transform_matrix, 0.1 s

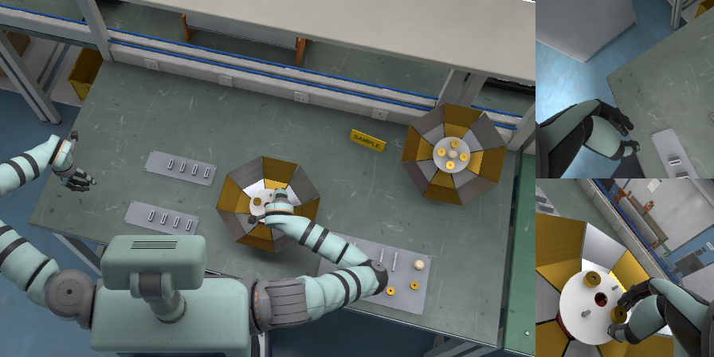R 399 -234 110, 0 -2 -100, 99 -12 0, 29, tips 12 18 104, 20 60 106, 5 60 105. L 429 319 217, -1 -59 -80, 15 -80 59, 16, tips 13 -25 105, 20 -54 105, 6 -54 106. Base. Camera -234 -222 1718, 41 1 -91, 0 -100 -1
right matrix: 0.120 0.993 -0.002 0.399 0.993 -0.120 -0.015 -0.234 -0.015 0.000 -1.000 0.110; gripper: 0.029; thumb: 0.012 0.018 0.104; index: 0.020 0.060 0.106; middle: 0.005 0.060 0.105
left matrix: 0.988 0.151 -0.012 0.429 0.114 -0.796 -0.595 0.319 -0.099 0.586 -0.804 0.217; gripper: 0.016; thumb: 0.013 -0.025 0.105; index: 0.020 -0.054 0.105; middle: 0.006 -0.054 0.106
base: 0.000 0.000 0.000

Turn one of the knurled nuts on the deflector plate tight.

right matrix: -0.343 0.939 -0.003 0.399 0.939 0.343 0.002 -0.232 0.003 -0.002 -1.000 0.110; gripper: 0.030; thumb: 0.013 0.017 0.104; index: 0.020 0.060 0.105; middle: 0.005 0.059 0.105
left matrix: 0.988 0.151 -0.012 0.429 0.115 -0.796 -0.594 0.320 -0.099 0.586 -0.804 0.217; gripper: 0.017; index: 0.020 -0.053 0.105
